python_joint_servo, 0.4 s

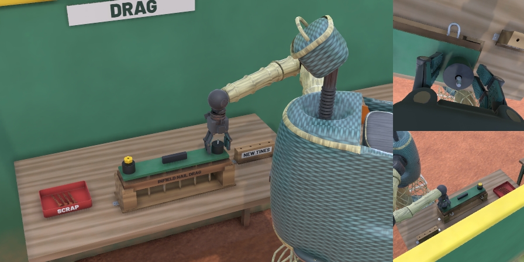R joints 106 82 65 135 -95 -82 -74, 489 -379 934, -1 0 -100, -81 -59 0, 76. Torso joints 673. Camera 27 1431 2116, 25 -82 -51, -96 -29 0
arm.servo_j([1.857, 1.439, 1.130, 2.355, -1.650, -1.436, -1.284])
arm.gripper.move(0.076)
torso.move(0.673)

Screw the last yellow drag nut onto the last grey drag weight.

arm.servo_j([1.909, 1.445, 1.157, 2.358, -1.592, -1.488, -1.354])
